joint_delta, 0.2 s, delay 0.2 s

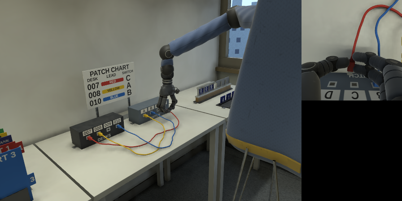R joints 96 41 -118 97 -65 2 56, 784 -282 53, 1 1 -100, 1 100 1, 6, tips 0 -16 159, 15 11 159, -15 14 160. Torso joints 704. Base. Camera -127 712 565, 69 -65 -31, -69 -72 -5

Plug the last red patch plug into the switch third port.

R493478499464510511437494t500522485i500484490m500480489 B500500500
